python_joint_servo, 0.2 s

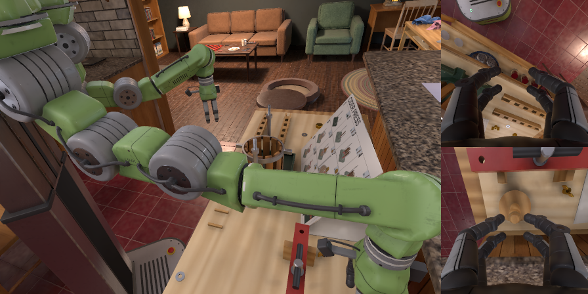R joints 42 43 33 20 140 118 49, 528 -595 167, 0 -1 -100, 64 76 -1, 31, tips 19 -24 146, 18 24 146, -18 24 146, -18 -24 146. L joints 0 -18 84 44 56 -142 -46, 497 196 174, 0 0 -100, 20 98 0, 46, tips 18 31 147, 18 -31 147, -18 -31 147, -18 31 146. Torso joints 744. Base. Camera 269 -710 668, 22 79 -58, 94 -34 -11
right.servo_j([0.726, 0.757, 0.576, 0.346, 2.445, 2.054, 0.853])
right.gripper.move(0.031)
right.move_thumb(0.019, -0.024, 0.146)
right.move_index(0.018, 0.024, 0.146)
right.move_middle(-0.018, 0.024, 0.146)
right.move_ring(-0.018, -0.024, 0.146)
left.servo_j([0.004, -0.323, 1.472, 0.775, 0.977, -2.482, -0.805])
left.gripper.move(0.046)
left.move_thumb(0.018, 0.031, 0.147)
left.move_index(0.018, -0.031, 0.147)
left.move_middle(-0.018, -0.031, 0.147)
left.move_ring(-0.018, 0.031, 0.146)
torso.move(0.744)
base.move(0.000, 0.000, 0.000)

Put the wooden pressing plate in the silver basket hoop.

right.servo_j([0.726, 0.769, 0.536, 0.350, 2.462, 2.024, 0.870])
right.move_thumb(0.019, -0.023, 0.147)
left.gripper.move(0.045)
left.move_middle(-0.018, -0.031, 0.146)
